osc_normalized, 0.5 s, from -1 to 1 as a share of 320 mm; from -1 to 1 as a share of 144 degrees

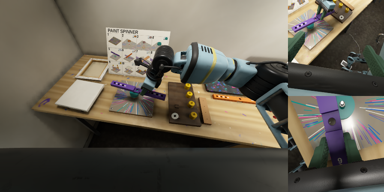R 490 2 117, 11 33 -94, 95 -32 0, 29. L 284 268 425, 31 -75 -59, -92 -38 1, 110. Base. Head 0 53. Camera 163 0 506, 60 0 -80, 0 -100 0

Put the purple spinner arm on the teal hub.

[0.007, 0.068, -0.002, 0.000, 0.000, 0.050, 0.99, 0.000, 0.000, 0.000, 0.000, 0.000, 0.000, -1.00, 0.000, 0.000, 0.000, 0.000, 0.000]
